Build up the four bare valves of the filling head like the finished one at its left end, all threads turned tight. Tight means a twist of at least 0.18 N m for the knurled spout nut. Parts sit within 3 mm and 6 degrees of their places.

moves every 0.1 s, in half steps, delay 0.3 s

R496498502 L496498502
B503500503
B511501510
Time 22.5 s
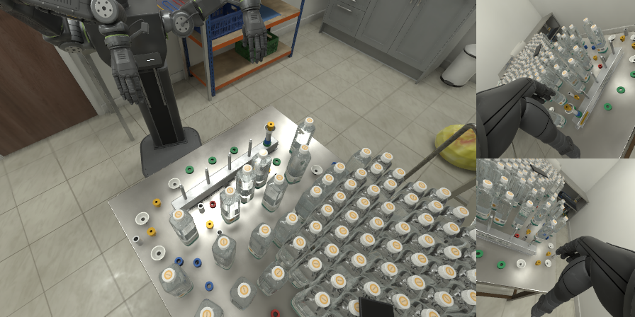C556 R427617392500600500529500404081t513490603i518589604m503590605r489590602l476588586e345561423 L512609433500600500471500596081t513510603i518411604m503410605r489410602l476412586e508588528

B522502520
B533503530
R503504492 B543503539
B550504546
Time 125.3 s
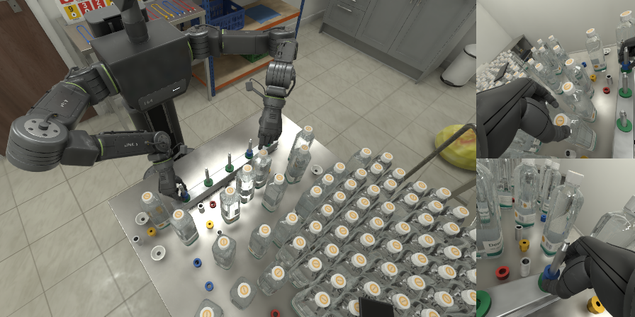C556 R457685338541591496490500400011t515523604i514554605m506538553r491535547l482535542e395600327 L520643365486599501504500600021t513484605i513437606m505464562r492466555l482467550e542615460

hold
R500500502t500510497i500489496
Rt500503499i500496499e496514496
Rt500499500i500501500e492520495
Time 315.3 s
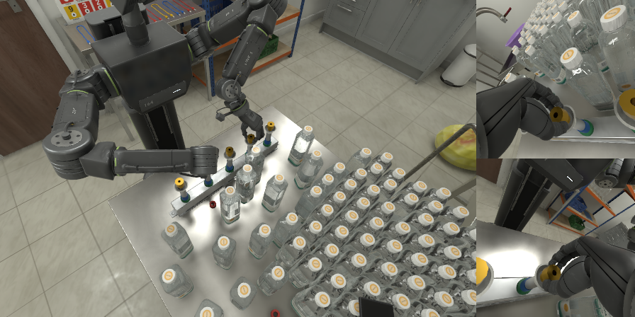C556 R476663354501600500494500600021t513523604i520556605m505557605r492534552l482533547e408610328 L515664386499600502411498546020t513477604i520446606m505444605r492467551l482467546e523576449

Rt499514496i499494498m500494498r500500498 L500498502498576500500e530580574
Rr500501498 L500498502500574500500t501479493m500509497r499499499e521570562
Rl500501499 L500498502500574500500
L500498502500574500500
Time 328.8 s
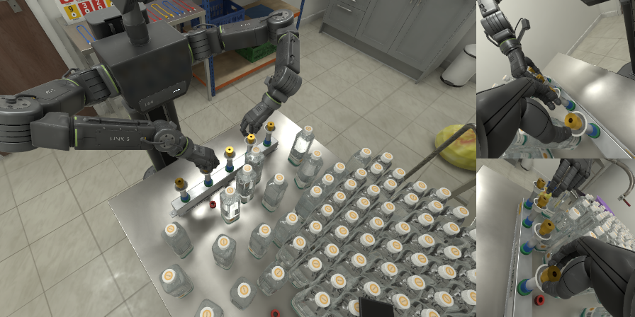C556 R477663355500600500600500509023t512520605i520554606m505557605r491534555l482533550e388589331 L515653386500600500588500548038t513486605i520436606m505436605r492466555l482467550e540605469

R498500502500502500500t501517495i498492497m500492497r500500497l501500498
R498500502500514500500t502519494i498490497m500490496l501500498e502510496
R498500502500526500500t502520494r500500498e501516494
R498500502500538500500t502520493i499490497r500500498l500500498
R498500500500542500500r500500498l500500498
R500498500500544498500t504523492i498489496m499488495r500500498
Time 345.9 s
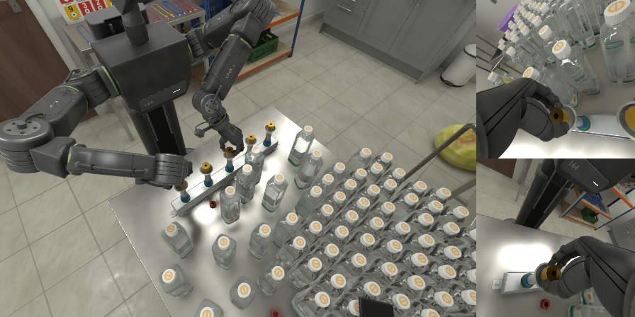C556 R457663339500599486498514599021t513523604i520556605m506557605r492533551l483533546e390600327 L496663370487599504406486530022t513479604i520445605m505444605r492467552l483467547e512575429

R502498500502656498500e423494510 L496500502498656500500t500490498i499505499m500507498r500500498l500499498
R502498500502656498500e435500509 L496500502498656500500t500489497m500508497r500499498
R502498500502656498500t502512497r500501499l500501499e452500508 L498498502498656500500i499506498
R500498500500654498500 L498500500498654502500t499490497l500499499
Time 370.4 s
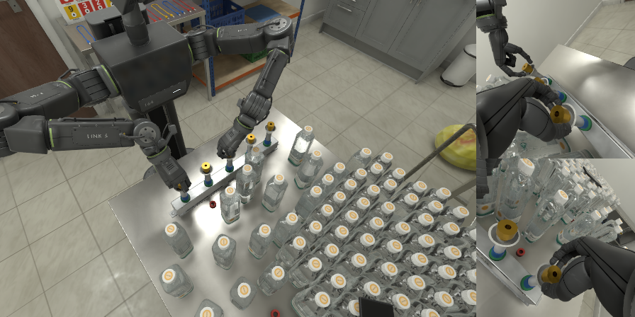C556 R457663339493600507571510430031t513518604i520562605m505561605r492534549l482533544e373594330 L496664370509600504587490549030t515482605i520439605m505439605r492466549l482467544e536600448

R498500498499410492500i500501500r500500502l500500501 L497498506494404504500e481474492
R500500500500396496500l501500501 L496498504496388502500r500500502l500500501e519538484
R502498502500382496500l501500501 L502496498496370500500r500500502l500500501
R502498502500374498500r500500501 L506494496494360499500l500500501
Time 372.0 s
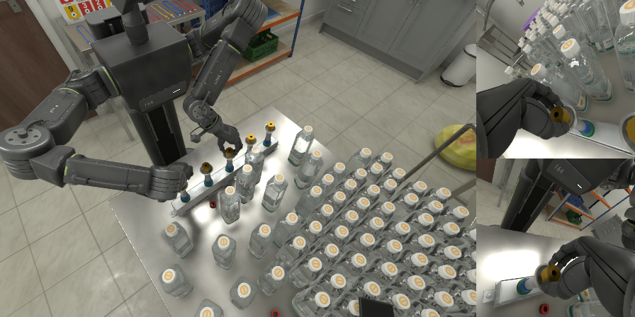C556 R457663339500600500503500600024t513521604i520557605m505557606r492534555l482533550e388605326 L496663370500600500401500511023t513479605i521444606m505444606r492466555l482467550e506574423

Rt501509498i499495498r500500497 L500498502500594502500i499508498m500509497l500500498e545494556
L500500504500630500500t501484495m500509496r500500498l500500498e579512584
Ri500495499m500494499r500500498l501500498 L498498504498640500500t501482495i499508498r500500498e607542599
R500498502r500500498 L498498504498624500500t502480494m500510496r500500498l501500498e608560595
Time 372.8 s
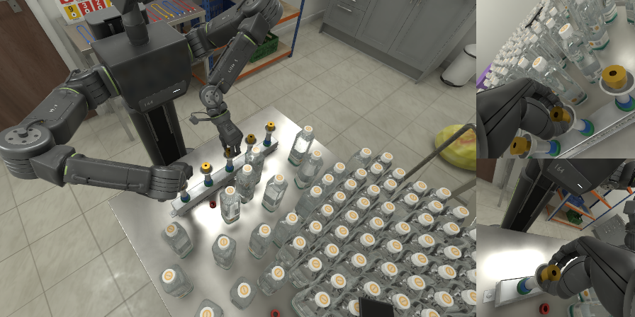C556 R457663338499600499503501600021t513522604i520556605m505556606r492533552l483533547e388605326 L496664370500600501438499578020t513477605i520445605m505445605r492466551l482467547e521578438

L500498502500574500500e534542543
L500500502500574500500e531546538
L498500502500574500500
Rr500501499l500501499 L500500502498574500500r499499499l500499499
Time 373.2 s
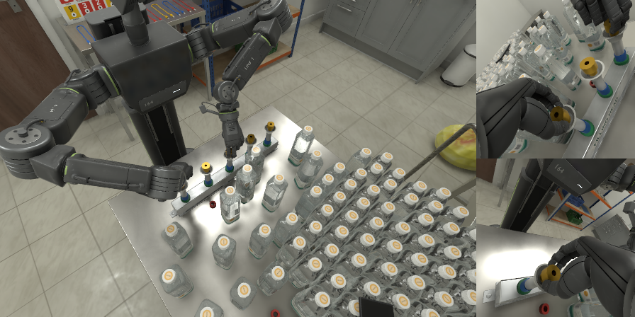C556 R457663339500600499503501600021t513522604i520556605m505556606r492533550l482533545e388605326 L496664370500600500474500597020t514477605i520445605m505445605r492466549l482467544e531586449

L500498500498574500500
L500498500498574500500
L500498500500574500500
Rr499501499l500501500 L498500500500576500500
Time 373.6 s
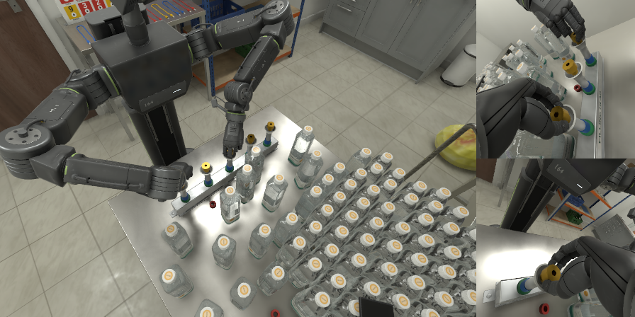C556 R457663339499600499504501600021t513522604i520556605m505556606r492534549l482533544e388605326 L496664371500600501520499598020t514477605i520445605m505445605r492466548l482467544e535592454

L498498500500576502500
L498498500498576502500t498479493i499510497r500499499l500499500
L498498502498576502500e503548464
L498498502500576500500
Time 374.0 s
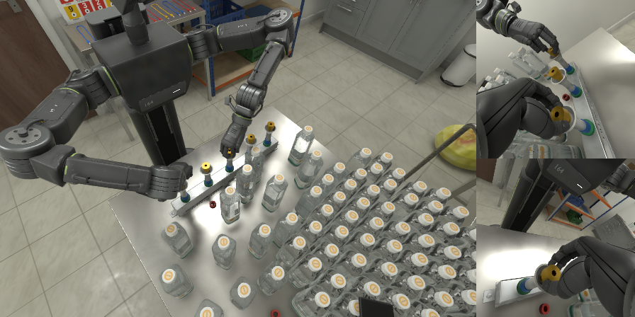C556 R457663339500600499504501600021t513522604i520556605m505556606r492534548l482534543e388605326 L496664370501600500558499582020t515477605i520445605m505446605r491465547l482466543e538600454

L498498500500576500500
L498500500500576500500e487520443
L498498500500576500500
L496498500500576500500t497479493r500499500e479506436
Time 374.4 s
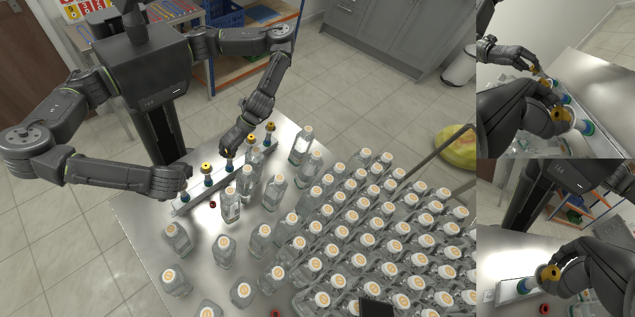C556 R457663339499600499504501600021t513522604i520556605m505556606r491535547l482535543e388605326 L496664370500600499586500551019t514477605i521445605m505445605r491465547l482465543e539609450

L496498500502576500500e475498436
L496498502502576500500e468482432
L496500502502576498500e456448431
L496500502500568498500e442414431
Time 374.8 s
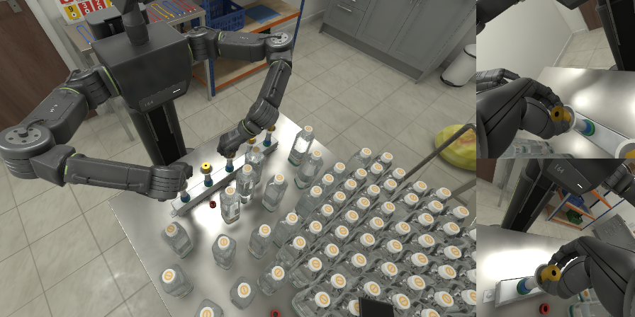C556 R457663339499600499504501600021t513522604i520556605m505556606r491535547l482535543e388605326 L496664370500600499599500511019t515477605i521445605m505445605r491464547l482465543e537612442

L496498502500558498500e432400435
L498498502t494479493e446424456
L500498502502520498500e466460473
L498498502500498500500e504510500
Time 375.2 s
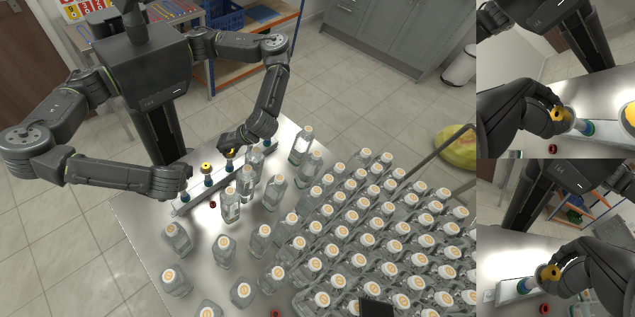C556 R457663339499600499503501600021t513522604i520556605m505556606r491535547l482535543e388605326 L496664370499600499596501471019t516477605i520445605m505446605r492464547l482465543e531605432

Lt492479492m500508496e512520505
hold
hold
hold
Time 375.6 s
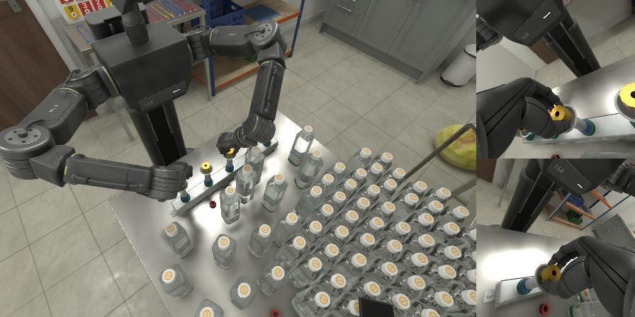C556 R457663338500600499503501600021t513522604i520556605m505556606r491535547l482535543e388605326 L496664370500600499590500457019t517477605i520445605m505446605r492464547l482465543e525596427

L496498500500498500500t496484495i499508497m500507497
L496498500500490500500t497494498i500503499m500503499
L496498498502464498500t500501500i500499500m500499500
L498500500502434498500i500499500m500498500e530514544
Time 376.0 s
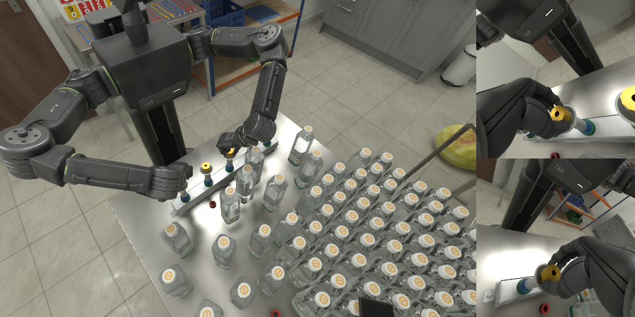C556 R457663339499600499504501600021t513522604i520556605m505556606r491535547l482535543e388605326 L496664370499600499592500460019t516477605i520445605m505446605r492464547l482465543e527598428

L498500500502408498500t499501500i500498500m500497500e546530568
L500500502502396500500t499501500i500498500m500497500e551538584
L500498502500390502500t500504500i500495500m500495500r500500501l500500501
L500496504498388502500t499506499i499494500m500494500r500501504l500502502
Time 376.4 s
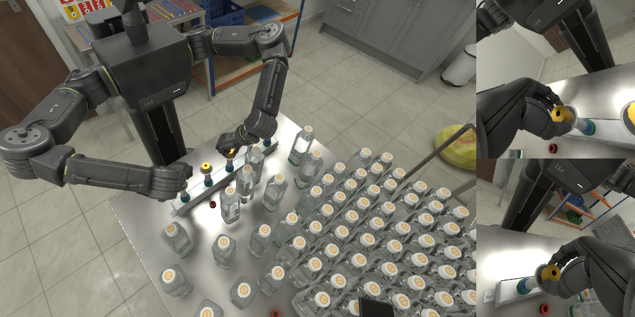C556 R457663338500600499504501600021t513522604i520556605m505556606r491535547l482535543e388605326 L496664370500600500598499482023t516480605i521443605m505445605r492464547l482465543e529598431

Rt501508498m500494497r500501500 L500496504498388500500t498504500i499496500r500501503l500501502
L500496502498394500500r500502505l501502504e499452554
L498496502498424502500t498500500m501499500r500500503l500500503
Lr500499503l500500503
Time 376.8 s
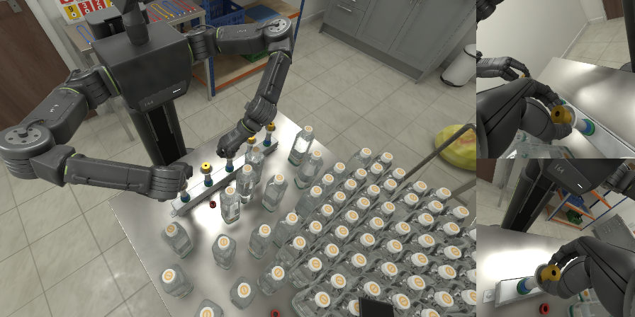C556 R457663339499600499504501600021t513522604i520556605m505556606r491535547l482535543e388605326 L496664370501600500591499542033t515484604i520438605m505439605r492465549l482466544e536601444

Lr500500502l500500501
Ll500500501
L498498500500498500500
Lr500501501l501500501
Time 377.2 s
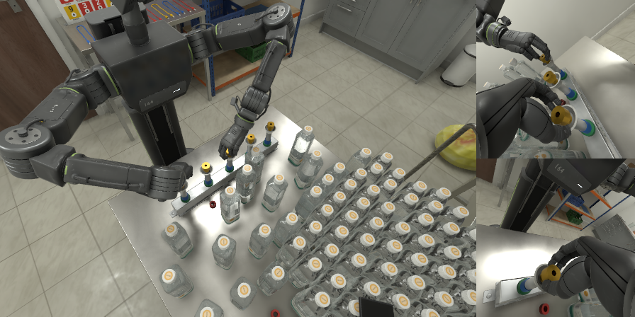C556 R457663339499600499504501600021t514522604i520556605m506556605r491536547l482535543e388605326 L496664370500600500567500574035t513485604i520437605m505437605r492465553l482466548e535595452

L498500502
L498500502
Lr500500501l500500501
L500500502
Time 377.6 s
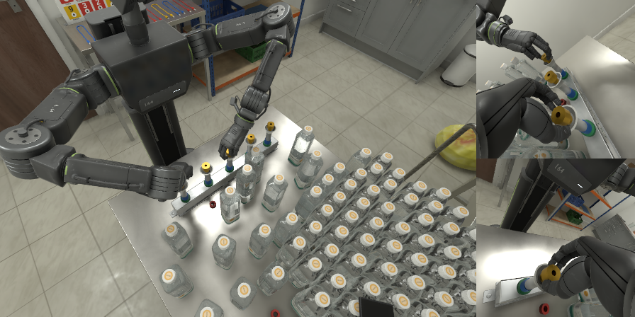C556 R457663339499600499503501600021t514522604i520556605m506556605r491536547l482535543e388605326 L496664370500600500566500575035t513485604i520437605m506437605r492466555l482467549e535594452

Lt500495500i500505500m500505500
hold
Lt500495500i500505500m500505500
Lt500496500i500505500m500505500
Lt500496500i500505500m500505500
Lt500501500i500503500m500505500
Lt500501500i500500499m500505500
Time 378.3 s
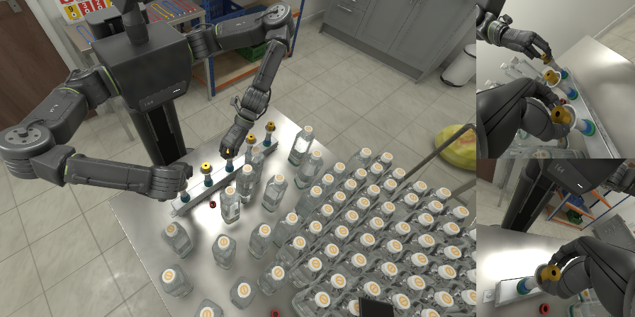C556 R457663339499600499503501600021t514522604i520556605m506556605r491536547l482535543e388605326 L496664370500600500566500575026t513480604i520442605m506442605r492466556l482467550e535594452

Lt501489497i499506498m499504498r500500499l500500499
Lt502477493i498512496m499509495r500500497l500500498
Rt500510498i499495498m499494498 Lt502477493m499510495l501500498
L498498502500508500500t502480494m500509496l501500498
L498498502500520500500r500500498l501500498
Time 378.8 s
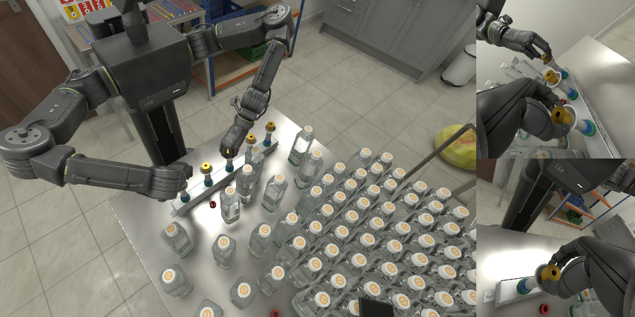C556 R457663339499600499504501600021t514522604i520556605m506556605r491536547l482535543e388605326 L496664370500600500566500575022t513480605i520444605m506447606r492466556l482467550e535594452

L498498500500532500500r500500498
Rt500508498i499495499m500495498 L498498502500540500500r500500498l500500498
L498498502500542500500t500479493i499512497r500500498l500500498
L498498502500544500500e502528476
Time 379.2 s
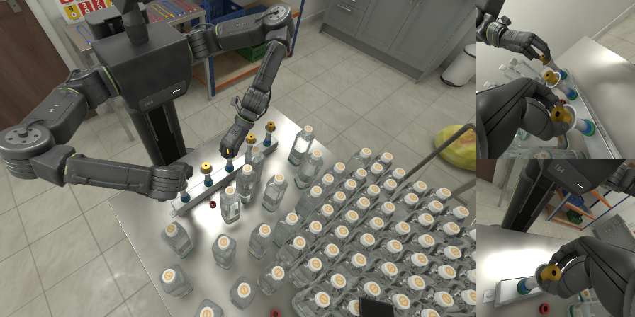C556 R457663338499600499503501600021t513522604i520556605m505556605r491536547l482535543e388605326 L496664370500600500569500572020t513478604i520445605m505447605r492466553l483467547e536596452

L496498502500544500500t498476491i498514496m500510496r500500498l500500498
L496498502500544500500t497474490i498516495m500511495r500500498
L496498502500544500500t496472489i498517494r500499498l500499499
L496498504500544500500l500499499
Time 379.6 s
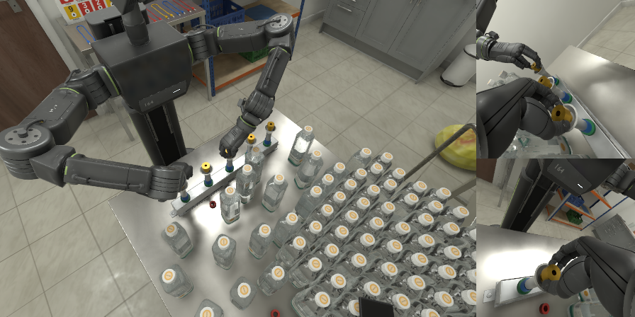C556 R457663338499600499503501600021t514522604i520556605m505556605r491536547l482535543e388605326 L496664370500600500582500558019t516478604i520444605m505448605r492466550l482467545e537601449

L496498504500538500500
Lt494472488r499499499l500499499
Rt499509497i499494498m500494498
Rt499510497i499493498m500493498
